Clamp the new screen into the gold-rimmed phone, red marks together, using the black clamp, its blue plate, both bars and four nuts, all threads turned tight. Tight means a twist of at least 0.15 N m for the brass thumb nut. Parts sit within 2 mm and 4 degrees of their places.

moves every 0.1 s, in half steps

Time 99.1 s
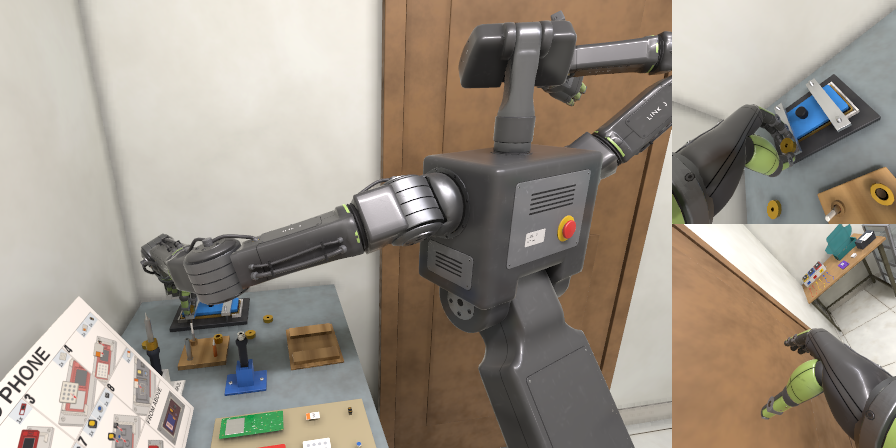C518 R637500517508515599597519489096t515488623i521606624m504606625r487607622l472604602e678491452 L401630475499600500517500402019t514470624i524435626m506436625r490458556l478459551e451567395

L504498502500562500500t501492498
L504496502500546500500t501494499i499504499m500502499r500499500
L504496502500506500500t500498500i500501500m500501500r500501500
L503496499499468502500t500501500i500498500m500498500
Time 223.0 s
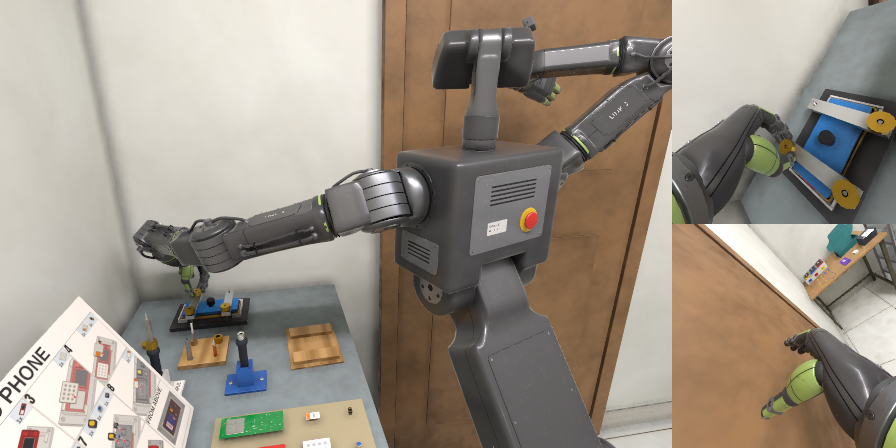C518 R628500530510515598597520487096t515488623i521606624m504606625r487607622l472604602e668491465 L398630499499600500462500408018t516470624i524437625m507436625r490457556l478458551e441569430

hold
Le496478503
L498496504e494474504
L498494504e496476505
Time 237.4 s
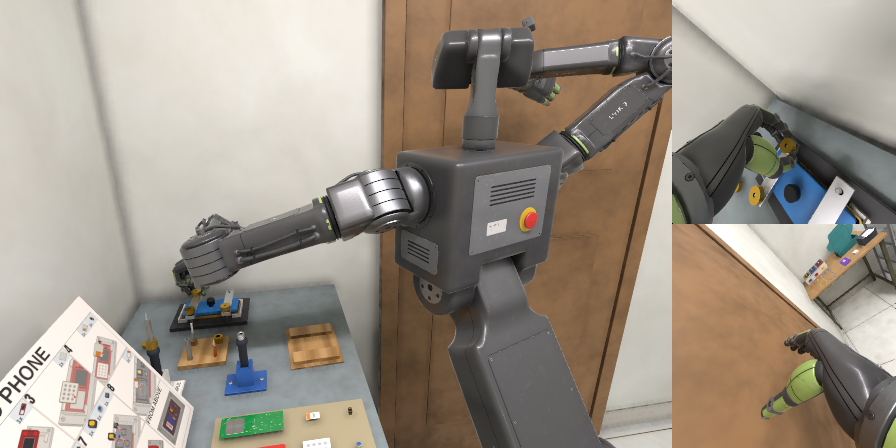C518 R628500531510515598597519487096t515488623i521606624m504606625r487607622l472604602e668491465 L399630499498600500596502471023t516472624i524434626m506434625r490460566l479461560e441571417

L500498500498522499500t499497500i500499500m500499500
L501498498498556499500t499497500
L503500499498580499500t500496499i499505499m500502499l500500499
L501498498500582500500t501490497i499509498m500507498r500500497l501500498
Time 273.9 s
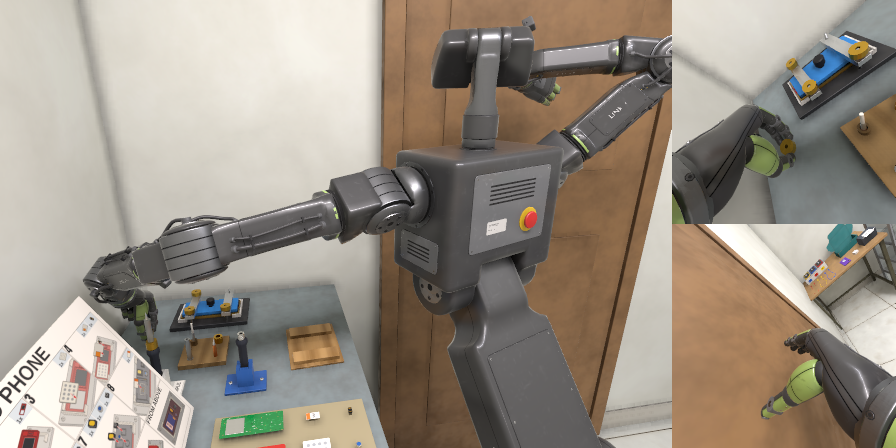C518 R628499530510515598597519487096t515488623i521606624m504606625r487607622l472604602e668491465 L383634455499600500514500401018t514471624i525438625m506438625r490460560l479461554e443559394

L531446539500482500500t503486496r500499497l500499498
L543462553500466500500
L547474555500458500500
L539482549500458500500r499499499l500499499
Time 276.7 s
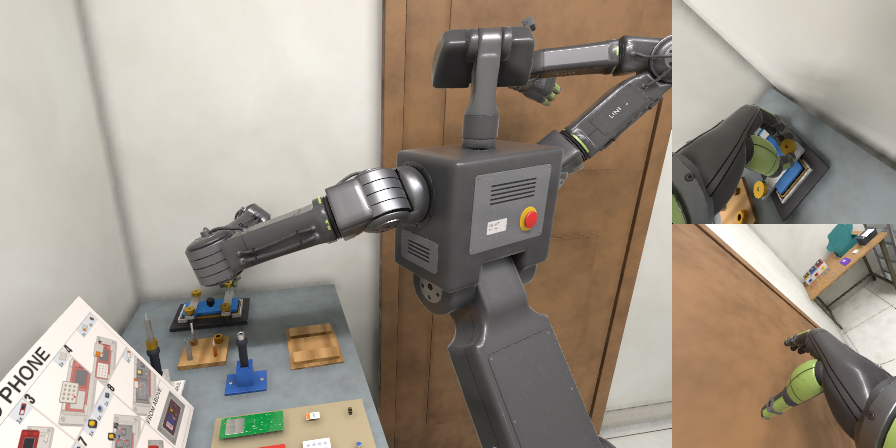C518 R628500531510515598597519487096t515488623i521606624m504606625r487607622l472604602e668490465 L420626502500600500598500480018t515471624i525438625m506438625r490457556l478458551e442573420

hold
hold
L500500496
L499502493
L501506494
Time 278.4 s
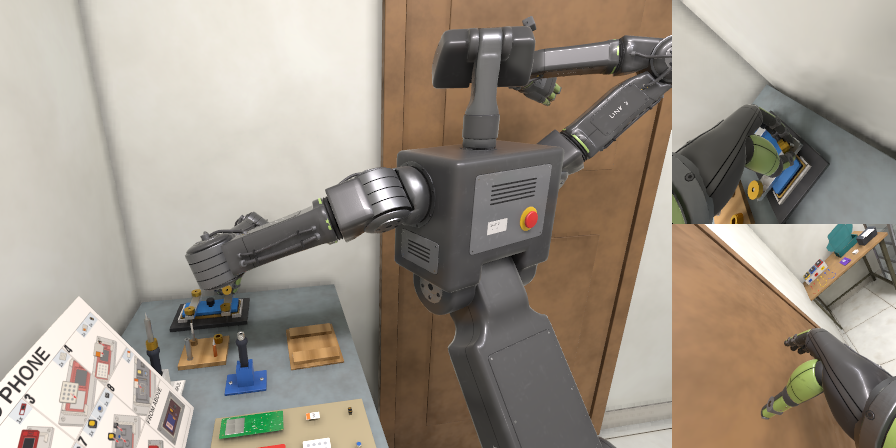C518 R629500531510515598597520487096t515488623i521606624m504606625r487607622l472604602e668490465 L420631501500600500597500477014t516469623i523443624m506437625r490457556l478458551e442574418

L499498502500568500500t501483495i499504499
L500498500500586500500
L502498501500588500500t500485495i500503499
L502500501501584498500t500484495i500505499m500512495e496464471
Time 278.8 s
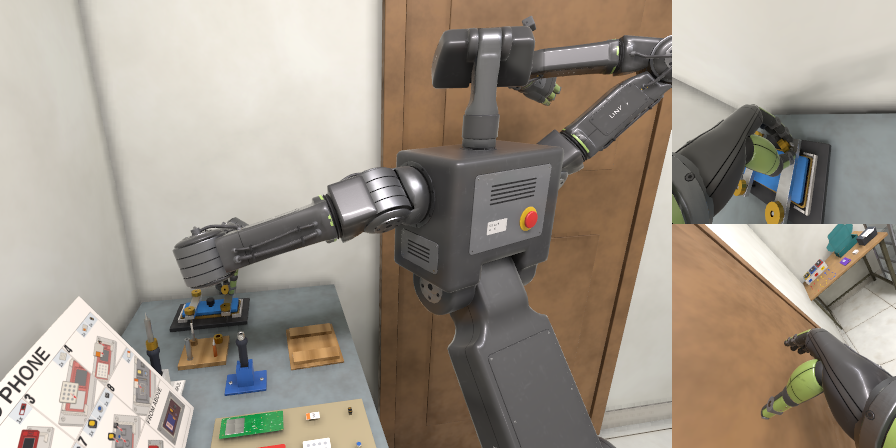C518 R628499530510515598597519487096t515488623i521606624m504606625r487607622l472604602e668490465 L420631501499600499567501425013t517468624i523442625m506437626r490457556l478458551e441567408

L504500500501576498500i499505498
L504500500500570500500t499485495
L504502500500566500500i499506498
L504500500501564498500
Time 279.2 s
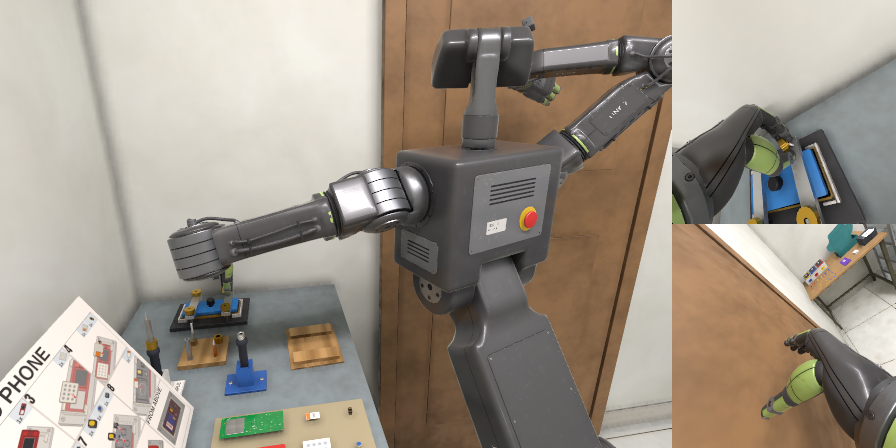C518 R628500531510515598597519487096t515488623i521606624m504606625r487607622l472604602e668491465 L420631501498600500525501403013t516467623i523441625m506437626r490457556l478458551e440563406

L505500498499566497500
L507500499498566499500t498485495m500511495
L507500499498574499500
L507500499498586499500t499486495m500513494
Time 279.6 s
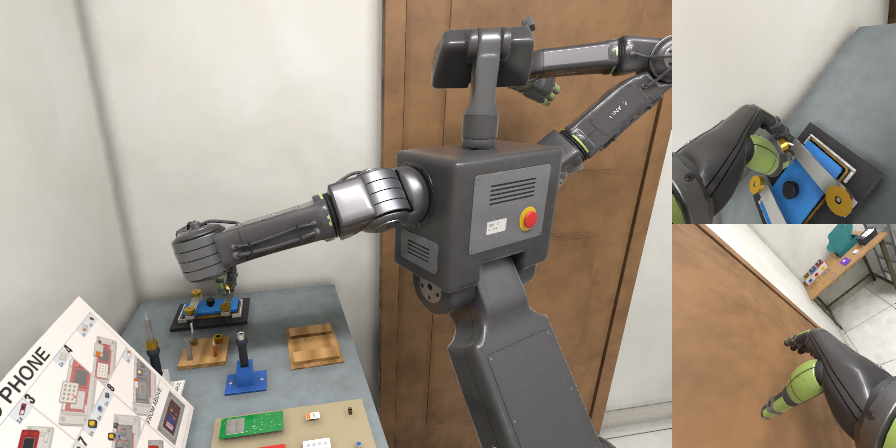C518 R628500531510515598597519487096t515488623i521606624m504606625r487607622l472604602e668491465 L419631501498600501470501405013t515467623i524441625m506436626r490457556l478458551e440567412

L507500499498596499500
L507500499498600499500e506514611
L508500497498592499500
L506500496496572498500
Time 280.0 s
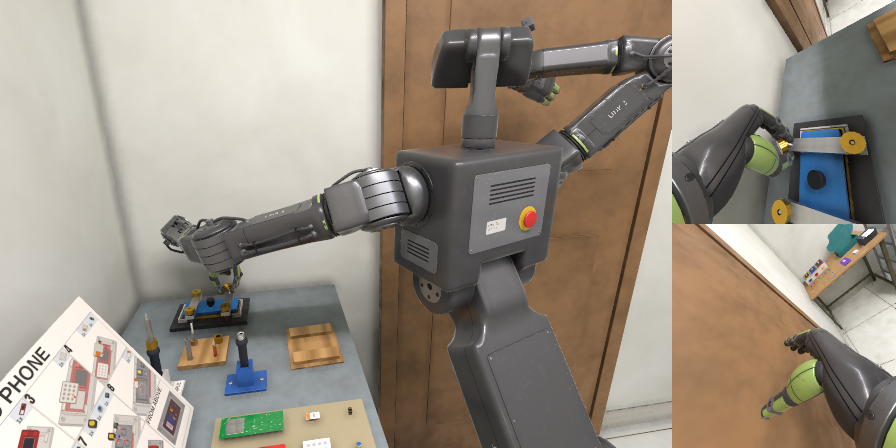C518 R628500531510515598597519487096t515488623i521606624m504606625r487607622l472604602e668490465 L419631502498600503420500440013t513467623i523443625m506436626r490457556l478458551e442570433

L507498494496538498500t501492498i499502499m500508497
L506498492496494498500t500499500i500499500m500501500
L504500491498456499500t501501500i500497500m500498500
L504500491498424499500t501503500i500495500m500496500e485500400
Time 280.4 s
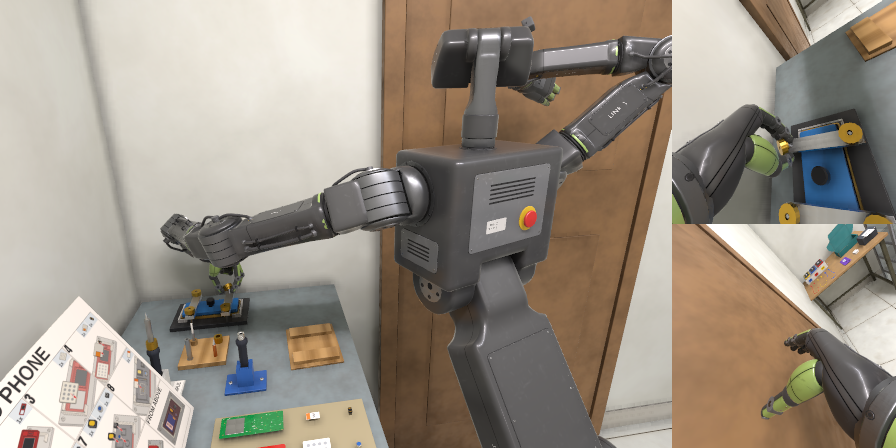C518 R628500531510515598597519487096t515488623i521606624m504606625r487607622l472604602e668491465 L420631502499600503415501447016t513470624i523442625m506435626r490457556l478458551e442571434

L503500493498406499500t501507500i500489501m500493500r500501502l500501501e486484388
L504498495498400499500t501506501i501489501m500495500r500501504l500502504e494478395
L505498498499406497500m500497499l501503504
L506498501501420498500i501494500m500500499r500501506l501501505
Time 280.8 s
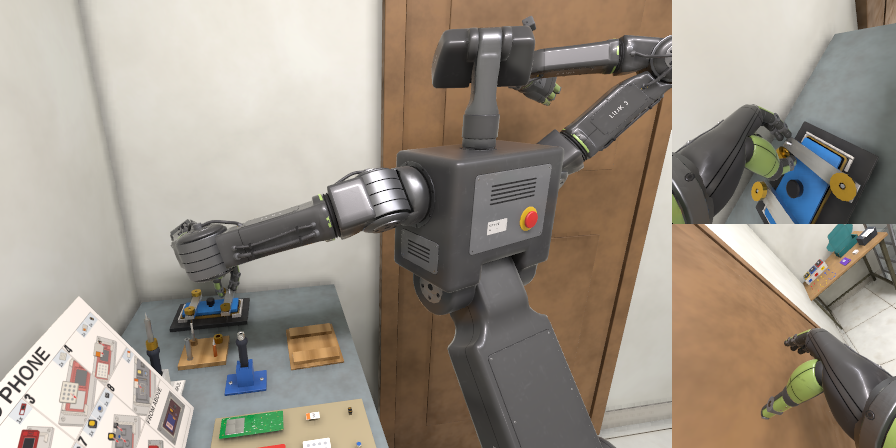C518 R628499530510515598597520487096t515488623i521606624m504606625r487607622l472604602e668490465 L420631501499600500470500405031t514476624i524431625m506428626r490458559l478460554e440567413

L504500500500430500500t501501500i500496500m500502500
L504498502500434500500i500499500m500502500r500501505l500500503
L506498501500436500500i500501500r500500502
L508498502500436500500t506501500r500500502l500500502e503506488
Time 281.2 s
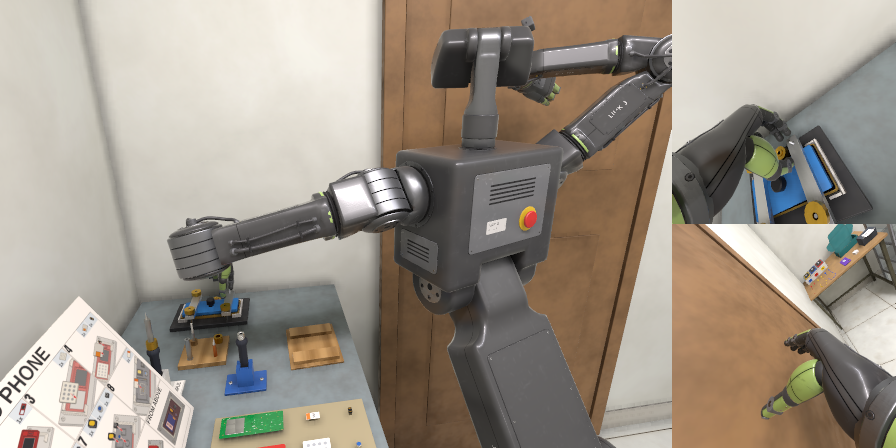C518 R628500531510515598597519487096t515488623i521606624m504606625r487607622l472604602e668490465 L419631501498600500513500401032t509476624i524428625m506429625r490460565l478461558e440563406

L512498503501432498500t509501501e507528494
L514496504501424498500t512502501l501500501e511548505
L506498501500416500500t506501501e512554521
L499498502499408502500t500495499i499502499m500502499r500500499
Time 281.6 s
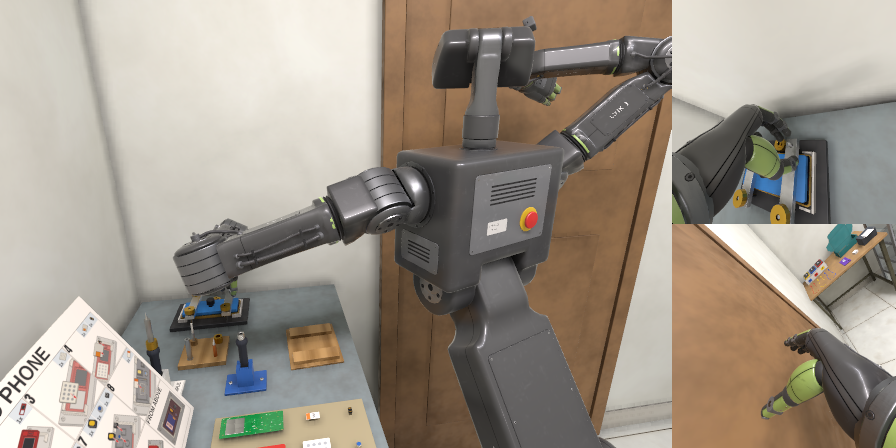C518 R629500530510515598597520487096t515488623i521606624m504606625r487607622l472604602e668491465 L421631501500600501567501426033t517477624i524429625m506430625r490460566l479461560e442571407

L497500501499404502500t499489498i499505499m500505499r500500497l500500497
L498500499499420502500t498496500i500510500m500510500r500501500l500501500
L500498500497444501500t499499501m500503501r500500501l500500501
L500496500498488499500t499500501i500503501m500504501
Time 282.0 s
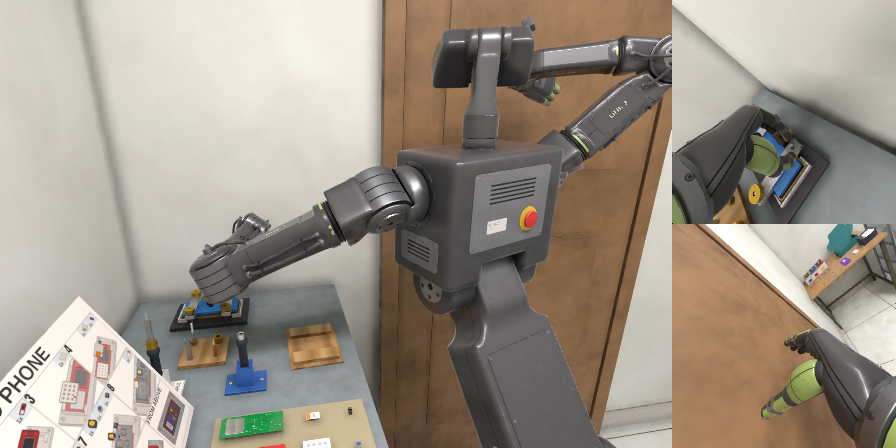C518 R628500531510515598597519487096t515488623i521606624m504606625r487607622l472604602e668490465 L420631501499600500597501474018t516471624i524438625m506437625r490460566l479461559e444580417

L503498499498532499500t499497500i500502500m500503500
L502500496498568499500t499500500i500501500m500501500
L501500498500586500500t500493498i499505499m500503498r500500499l500500499
L499498497500590500500t500497500i500501500m500501500r499500500l501500500
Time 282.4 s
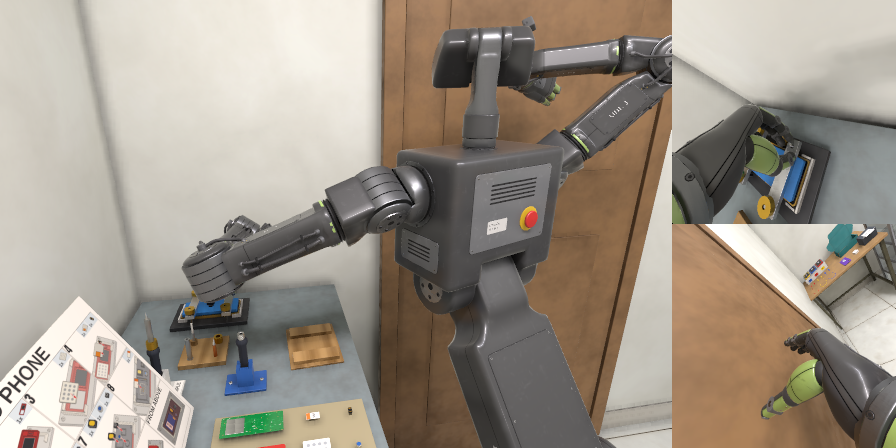C518 R629500531510515598597519487096t515488623i521606624m504606625r487607622l472604602e668490465 L420631501499600500583500444015t515469624i524440625m506439625r490460566l479461560e443574409

L500498500500586500500t501495498i500502499m500503499r500500499l500500499e491454467
L502498501500580500500t501490497i499505498m500505498r500500497l500500498
L500498500500574500500t500502501i500499501m500499501r500500501l500500501
L500500500500570500500i500498501
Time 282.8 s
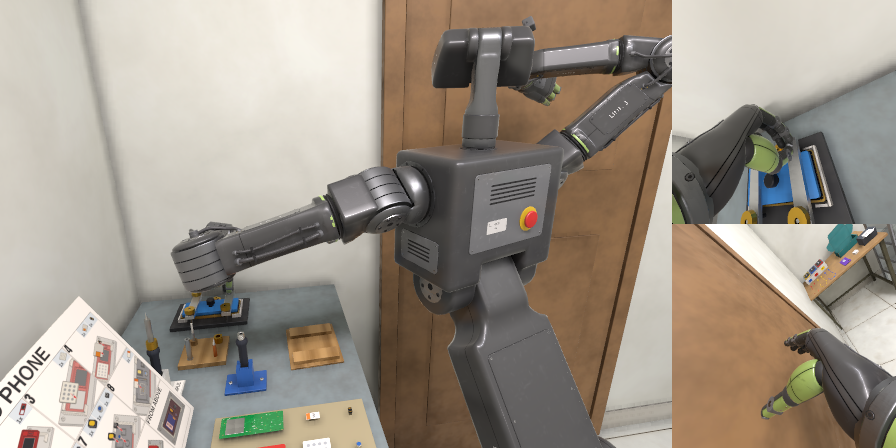C518 R628500531510515598597519487096t515488623i521606624m504606625r487607622l472604602e668490465 L421631501499600500535500406003t516460622i523442624m506443623r490460564l478461558e442568405

L498498499503570499500r500500502
L499498502503570499500m500499500
L501498503500572500500
L501498503500582500500
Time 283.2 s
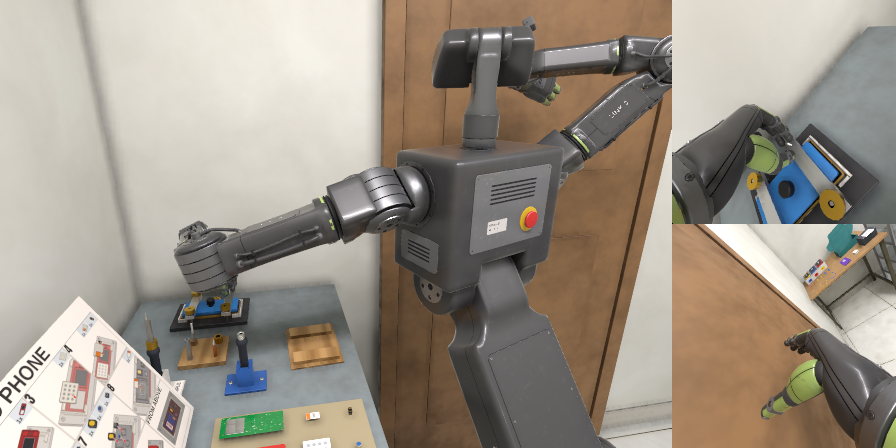C518 R628500530510515598597519487096t515488623i521606624m504606625r487607622l472604602e668490465 L420631501499600501478500403012t515467624i524439626m506440625r490460566l479461560e442570410

L501498503500594500500
L503498504500598500500
L503498504499596502500
L502498501499580502500
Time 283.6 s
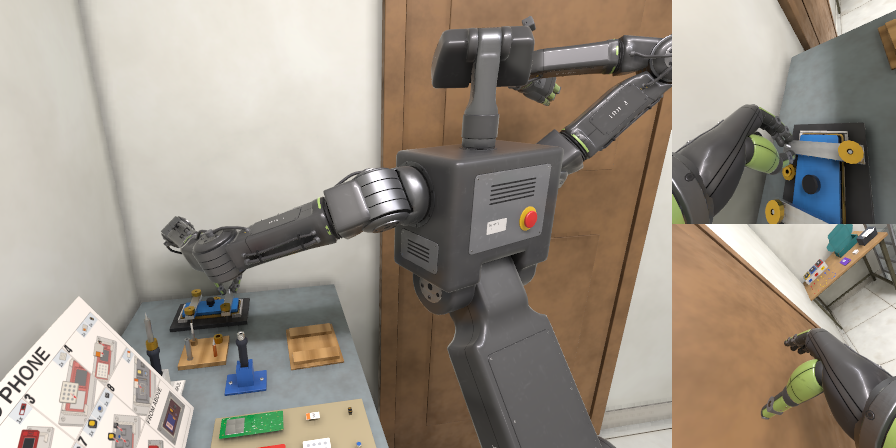C518 R628500531510515598597519487096t515488623i521606624m504606625r487607622l472604602e668490465 L420631501500600502420501440012t515467624i523439626m506440625r490460566l479461560e443574431

L502498501499558502500t500504500i500496500m500495500e508480577
L501498498499516502500t500510500i500490500m500490500
L499496497499472502500
L500498496500436500500
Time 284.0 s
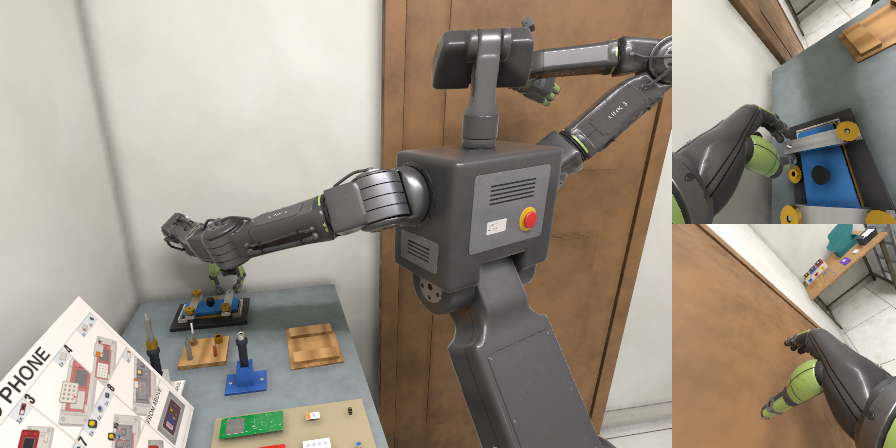C518 R628500531510515598597520487096t515488623i521606624m504606625r487607622l472604602e668491465 L420631502499600501412500452029t515475624i523431626m506431625r490460566l479461560e443573436

L500498496500412500500
L502498496500402500500e491486388
L503496499502402501500
L504498500502412501500
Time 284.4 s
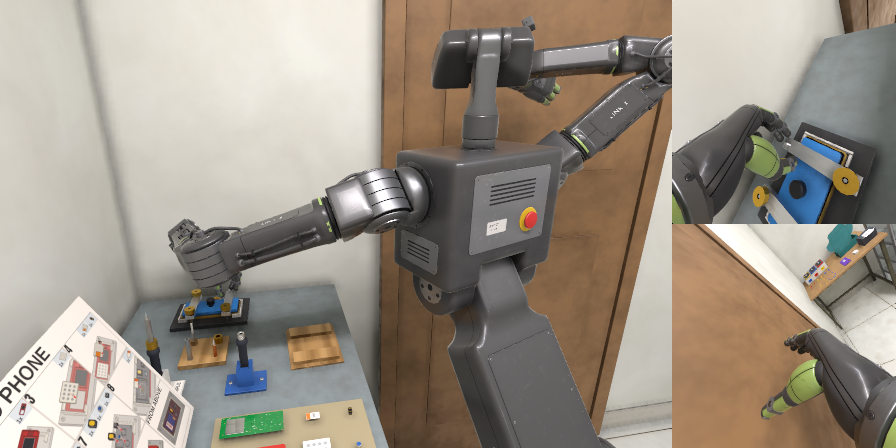C518 R628499530510515598597519487096t515488623i521606624m504606625r487607622l472604602e668491465 L420631501499600500454500411032t515477624i524430626m506430625r490460566l479461560e441571414

L504498502502424501500
L504498502500430500500
L506498501501434498500e504494473
L508498502501434498500t506500500e508516484
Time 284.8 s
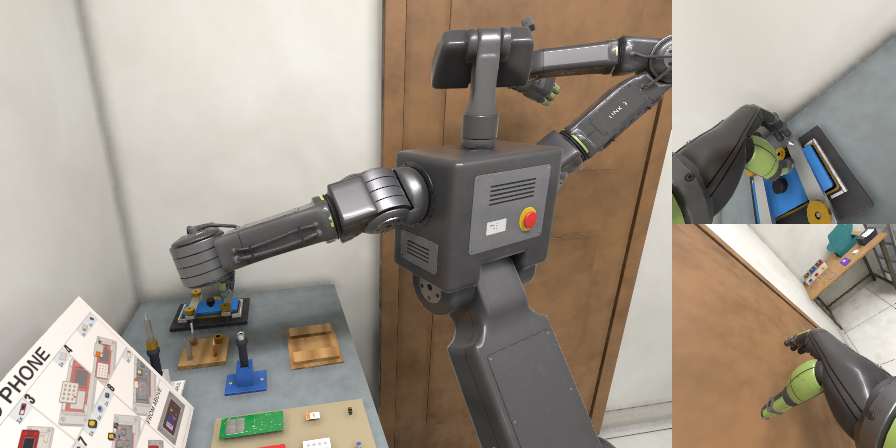C518 R628500531510515598597519487096t515488623i521606624m504606625r487607622l472604602e668491465 L419631501498600500515501401032t508476624i524430626m506430625r490460566l479461560e441567406

L510498502500430500500t509500501e512538493
L512498503500418500500t513501501e516554508
L504498500500408500500t505500501i500501500
L497498501500402500500t500494499i500503499m500503499r500500499l500500499
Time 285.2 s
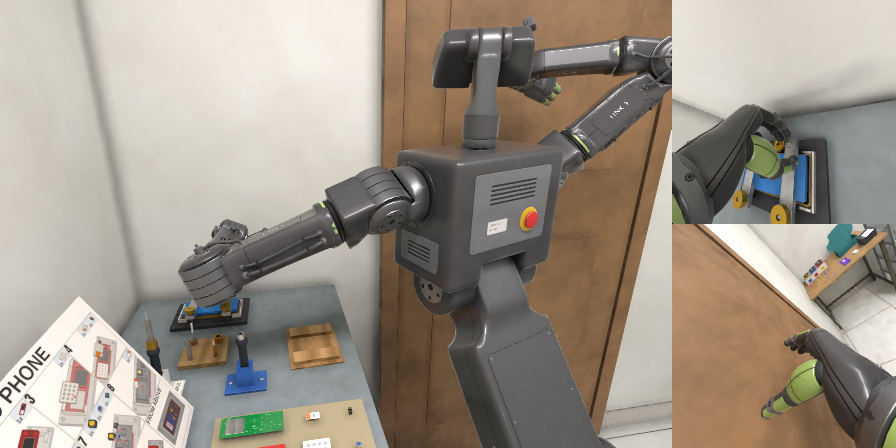C518 R629500530510515598597520487096t515488623i521606624m504606625r487607622l472604602e668491465 L421631501500600501567501426032t518476624i523430626m506430625r490460566l479461560e444576407

L497500501499404502500t498489498i500506499m500505499r500500497l501500497
L499498502499420502500t498496500i500504500m500504500r500500499l501500500
L500498500497444501500t499499501i500503501m500503501r500500501l500500501
L500498500497488501500t499499501i500503501m500503501
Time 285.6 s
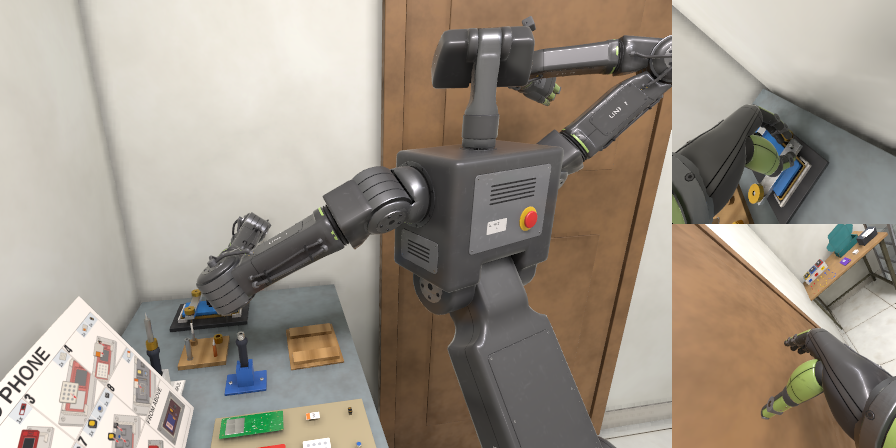C518 R628500531510515598597519487096t515488623i521606624m504606625r487607622l472604602e668490465 L420631501499600501597501474020t515470624i524435625m506435625r490460565l479461559e447585417

L500498500499532502500t500497500i500505500m500504500
L501500498498568499500t500496499i500503499m500502499
L501500498498588499500t501490497i499506498m500505498r500500498l501500498
L501498498500590500500t500497499i500502499m500502499r500500499l501500500
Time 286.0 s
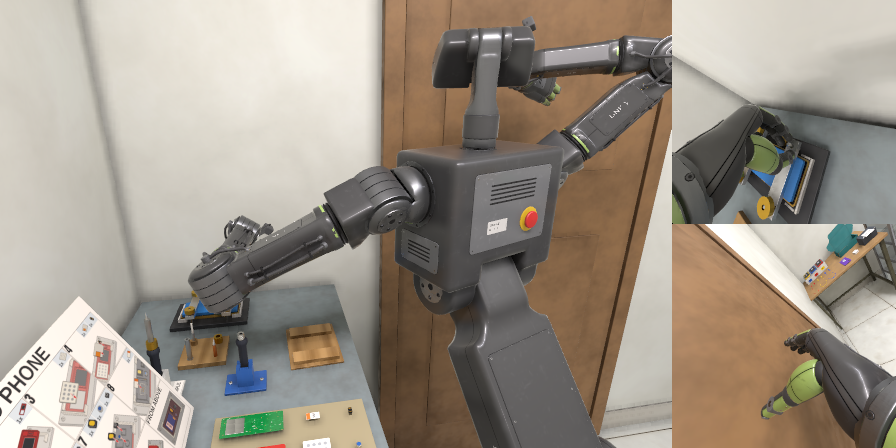C518 R628500531510515598597519487096t515488623i521606624m504606625r487607622l472604602e668490465 L420631501499600499578500437010t516464623i523440625m506439624r490460566l479461559e445579409

L501498498500586500500t500493498i500504499m500504499r500500498l500500498e486448465
L500500500501580498500t501489496i499506498m500505498r500500497l500500497
L497498501503574499500t501488496i499507498m500505498
L500496500502572501500t499509503i500498501m500497502r500500502l500500502
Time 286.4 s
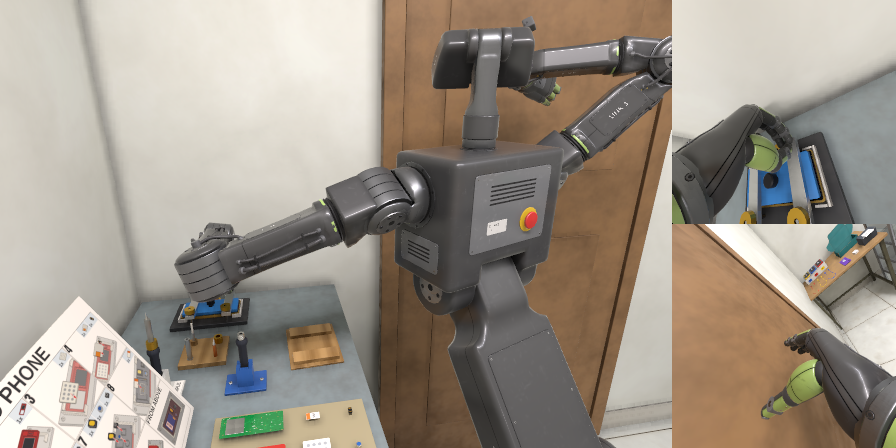C518 R628500531510515598597520487096t515488623i521606624m504606625r487607622l472604602e668491465 L421631501499600500528500404000t516456621i523443624m506445622r490460562l479461556e443572405

L500496500500572500500t499513504i501496502r500499503
L499498502501574498500t499513504i501496502r500500502l500500502
L501498503501576498500t500504501r500500501l501500501
L501500503500586500500i500499500r500500501
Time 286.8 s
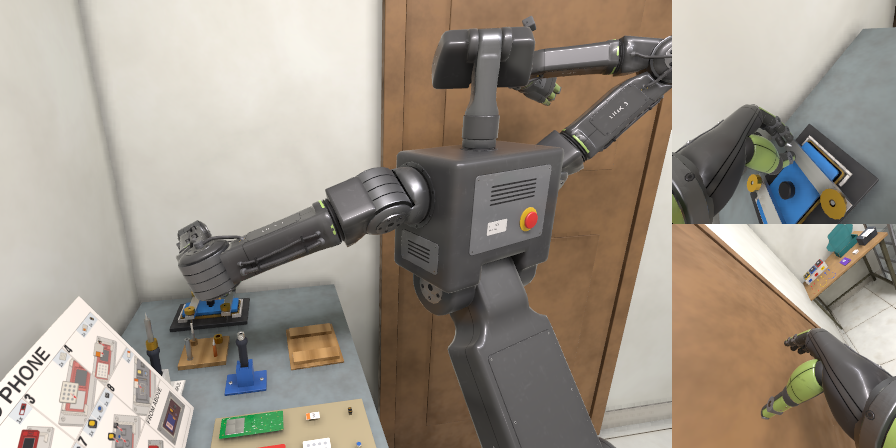C518 R628500530510515598597520487096t515488623i521606624m504606625r487607622l472604602e668491465 L420631501499600501474501403014t515468625i524439626m506440625r490460565l479461559e443574411

L501500503500594500500t500498499
L501500503500598500500
L502498501501594503500
L502496501501578503500i500501499e505476597
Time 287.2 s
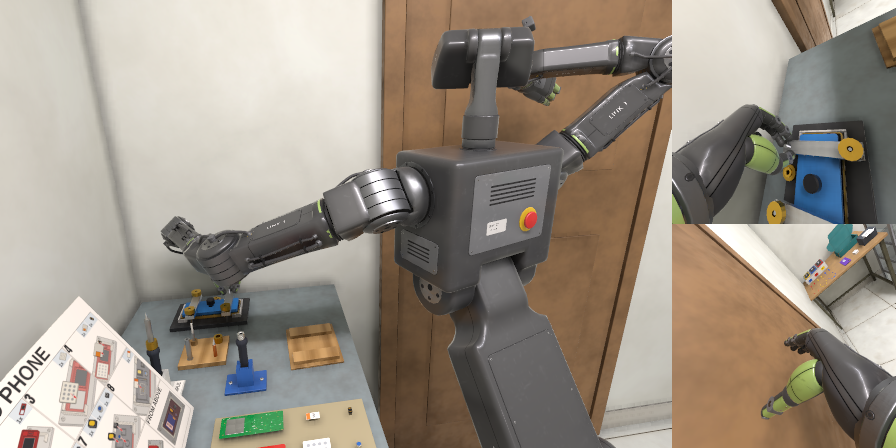C518 R628500531510515598597519487096t515488623i521606624m504606625r487607622l472604602e668491465 L420631501500600502418501443012t515466624i524439626m506440625r490460566l479461559e444577432

L500498500499554502500
L500496500499528502500i500501500
hold
hold
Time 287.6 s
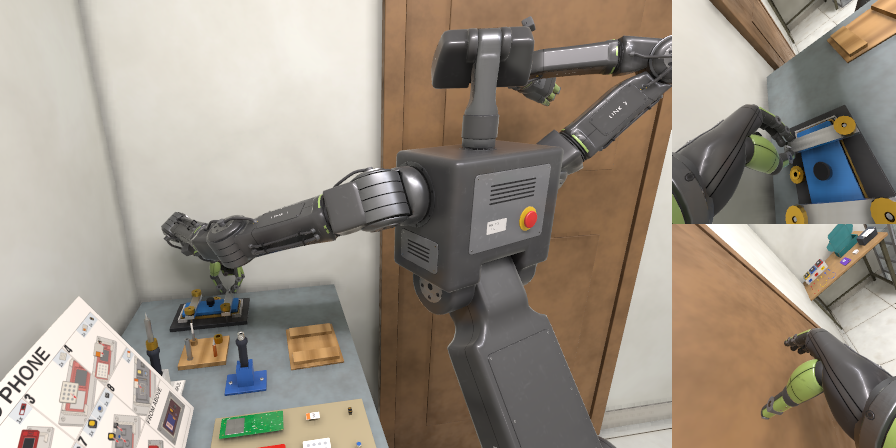C518 R628500531510515598597519487096t515488623i521606624m504606625r487607622l472604602e668491465 L420631502500600502406501465011t515466624i524440625m506440625r490460566l479461559e445573442

hold
L501498498497480501500t500508500i500492500m500492500
L502498501497458501500t500510500i500490500m500490500
L501498498499432502500
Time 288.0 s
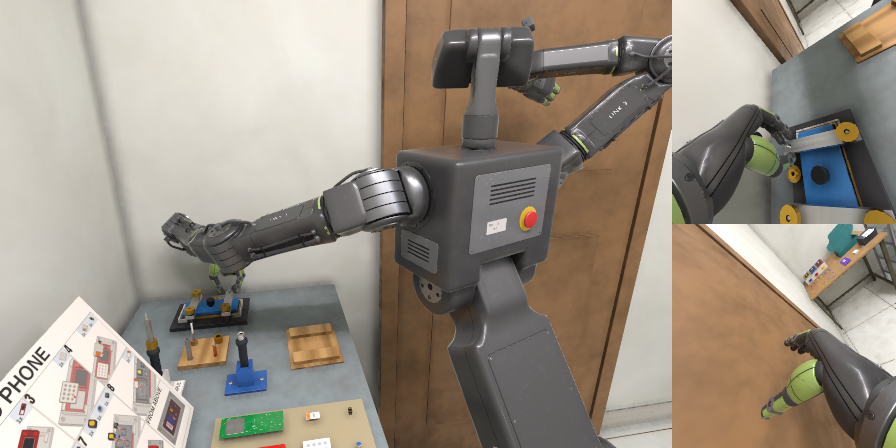C518 R628500531510515598597519487096t515488623i521606624m504606625r487607622l472604602e668491465 L420631502499600500413499452024t515473624i524434625m506433625r490460566l479461559e444575437

L501496498501412503500i500496500
L501494498502402501500e492492386
L503494499502402501500
L504496500502412501500
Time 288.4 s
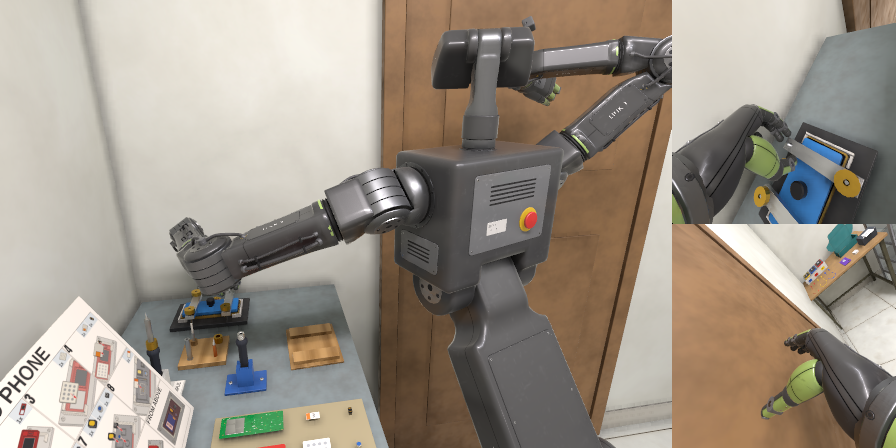C518 R628500531510515598597519487096t515488623i521606624m504606625r487607622l472604602e668491465 L420631501498600499455499411031t515476624i524430625m506430625r490460566l479461559e442574414

L504496502504422502500
L504498502503426499500
L504498502503428499500e504498478
L504498502500430500500e510522487
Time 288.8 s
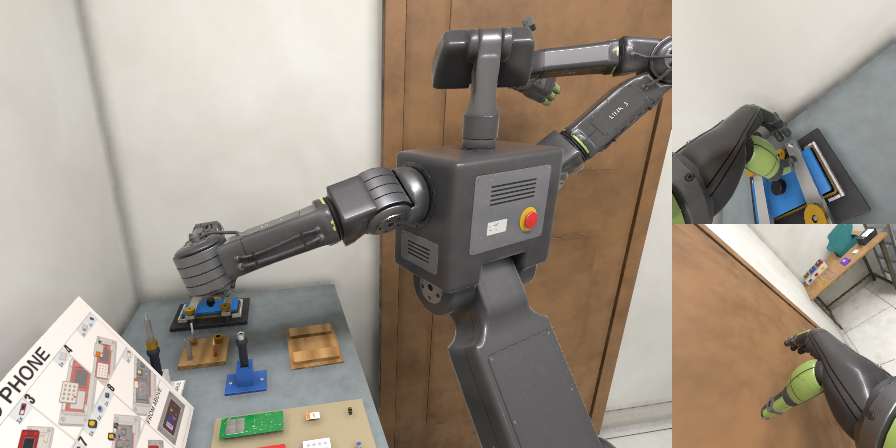C518 R628500531510515598597519487096t515488623i521606624m504606625r487607622l472604602e668491465 L420630501498600500518500402031t515476624i524430625m506430625r490460566l479461559e442571405

L501496503500424500500e516544499
L501498503502412501500
L499498502502406501500t500499500i500501500m500501500
L499498502499402502500t501493499i499504499m500503499r500500499l500500499
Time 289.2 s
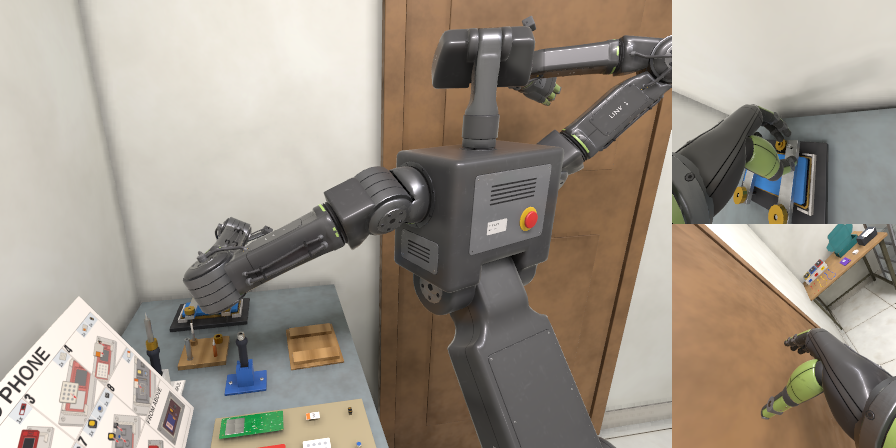C518 R628500530510515598597519487096t515488623i521606624m504606625r487607622l472604602e668491465 L421630502499600500572501430031t515476624i524430625m506430625r490460566l479461559e445580408

L501498503499410502500t500492500i500505500m500505500r500501500l500500501
L502498501499428502500t500492500i500504500r500500501l500500501
L500498500500462500500t499499501i500504501m500504501r500500501
L500498500498506499500t500499500i500505500m500504500
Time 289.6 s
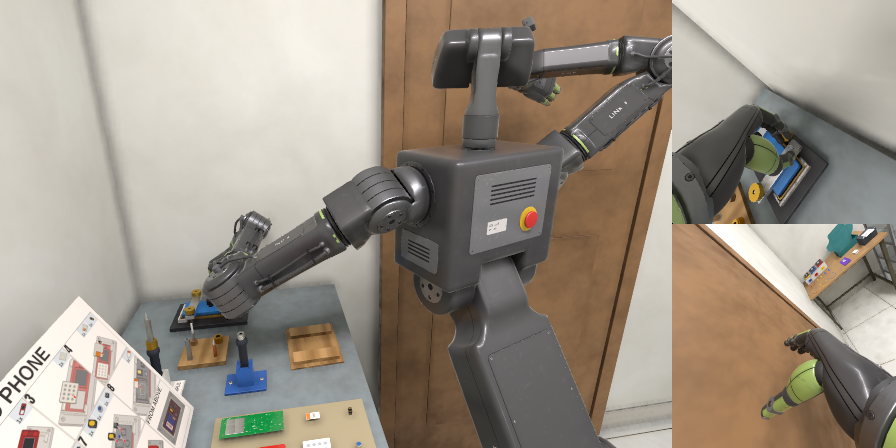C518 R629500531510515598597520487096t515488623i521606624m504606625r487607622l472604602e668491465 L421630502498600500597502474018t515468624i524435626m506435625r490460566l479461560e448588418

L501498498497548501500t500501500i500501500m500501500l500500499
L501500498498578499500t501493498i500504498m500503498r500500498l500500498
L501500498498592499500t500499500i500502500m500501500r500500499l500500499
L500498500500596500500t500494498i499505499m500504499r500500498l500500499
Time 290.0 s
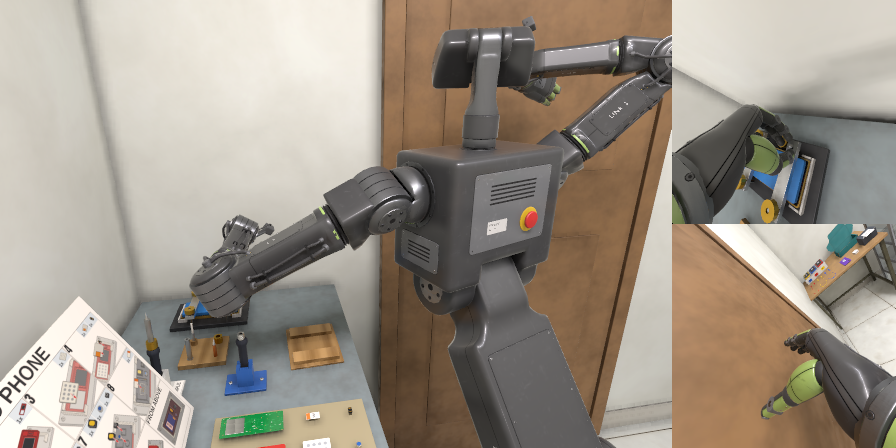C518 R628500530510515598597520487096t515488623i521606624m504606625r487607622l472604602e668491465 L421630502498600499573501431011t516465623i524440625m506439624r490460565l479461559e446581409

L500498500501592498500t501489496i499507498m500506498r500500497l500500497e485450471
L499498502501582498500t500502502i500499501m500500501r500500501l500500501
L499496502501576498500t500503502i500498501m500499501r500500502
L500498500500576500500t500498500i500502500m500502500r500499499l501500499
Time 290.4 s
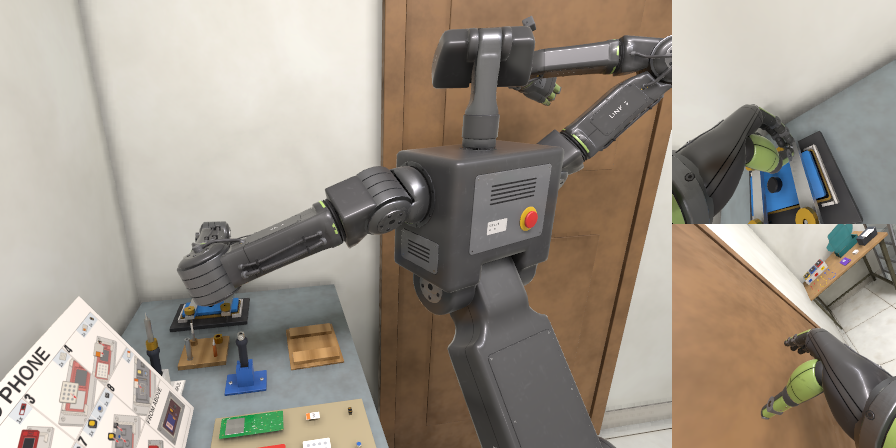C518 R628500531510515598597519487096t515488623i521606624m504606625r487607622l472604602e668490465 L421630502498600499518500402007t516464624i523441625m506441625r490460565l478461559e443574406

L499498502500576500500t499503500i501498500m500499500r500500501l501500501
L501498503500578500500t499504501m500498501l500500501
L501498503501586498500
L501498503500594500500
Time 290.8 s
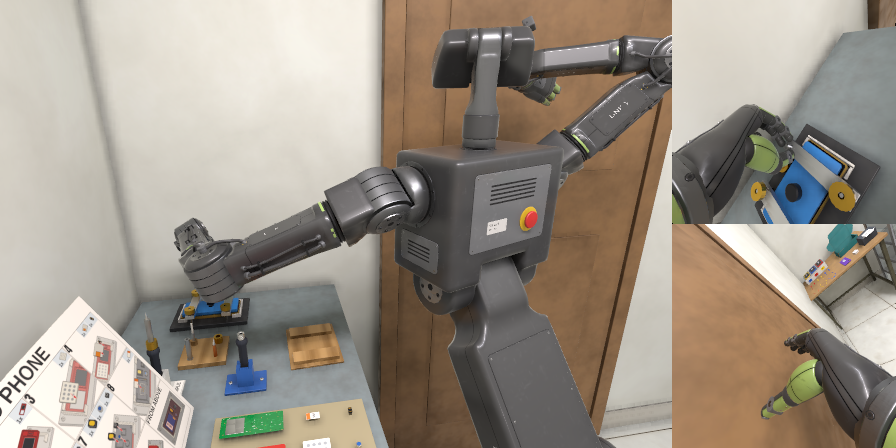C518 R628500530510515598597519487096t515488623i521606624m504606625r487607622l472604602e668490465 L420630502498600500468499405010t515465624i524440625m506440625r490460566l479461559e443577416

L501496503500598500500
L501498503500596500500
L502498501500580500500e506474600
L503496499497554501500t500506500i500495500m500494500
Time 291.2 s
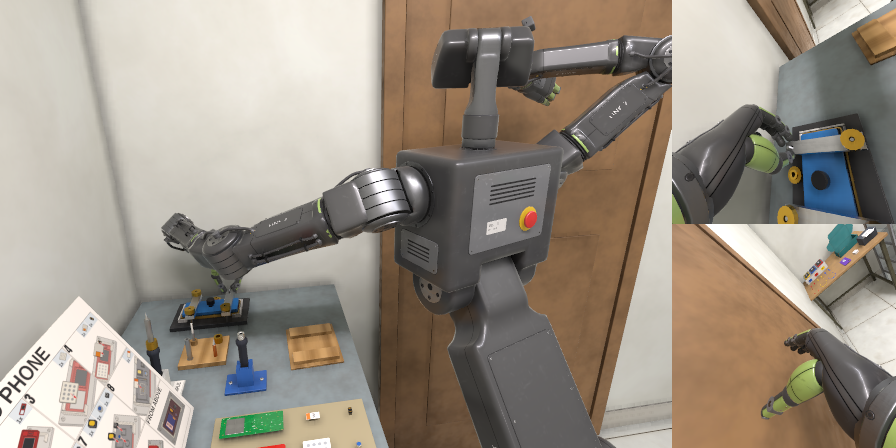C518 R628500531510515598597519487096t515488623i521606624m504606625r487607622l472604602e668491465 L420630502500600502411501453012t515466624i524439625m506440625r490460566l478461560e444576438

L499496497496510503500t500510500i500490500m500490500
L501498498499468502500t500509500
L500500496499434502500
L500500496501412503500
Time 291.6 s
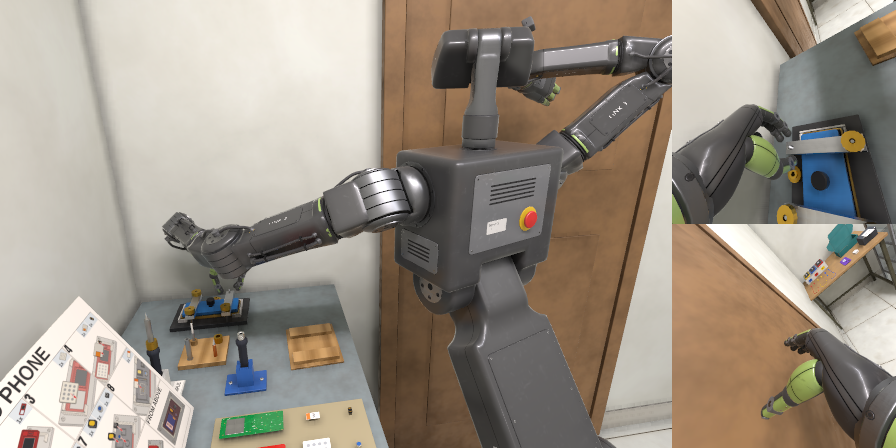C518 R628500531510515598597519487096t515488623i521606624m504606625r487607622l472604602e668491465 L420630502499600500416499446030t515475624i524430625m506430625r490460566l478461560e444576432

L502498496502402501500e493496382
L503496499502402501500
L504496500502410501500
L504498502502418501500
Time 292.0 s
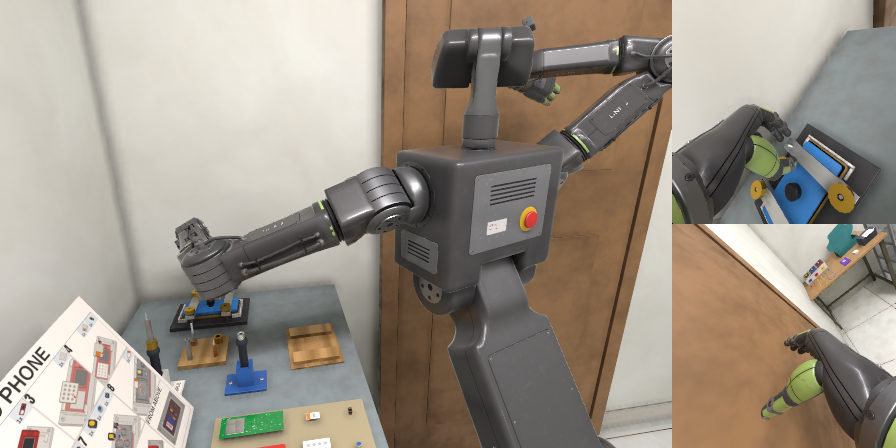C518 R628499530510515598597519487096t515488623i521606624m504606625r487607622l472604602e668490465 L420630502498600499478499402032t515476624i524429625m506430625r490460566l478461560e443574411

L504498502502424501500
L504498502503426499500e508508473
L504498502503426499500e515534487
L502500501500418500500e521554503
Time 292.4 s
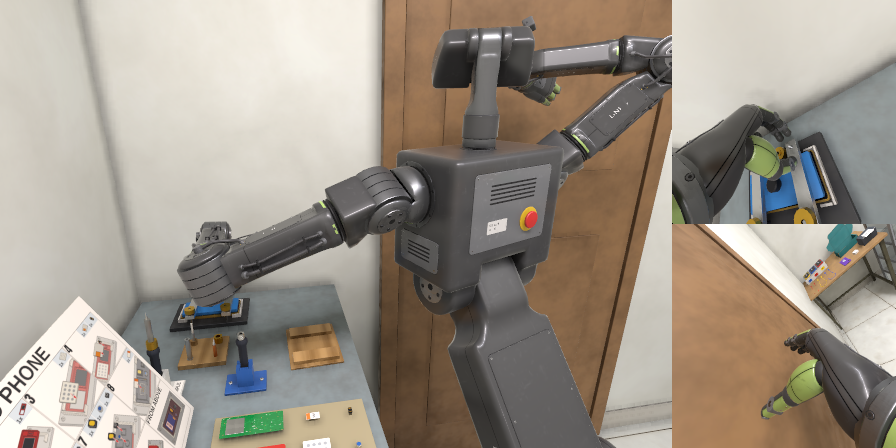C518 R628500531510515598597519487096t515488623i521606624m504606625r487607622l472604602e668490465 L421630502499600500533500406032t515476624i524429625m506430625r490460566l478461560e444575405

L500498500499408502500t500498500i500502500m500502500
L500498500501402503500t501496500i499501500
L499498502501402503500t500499500i500501500
L501498503500414500500t500495500i500504500m500505500
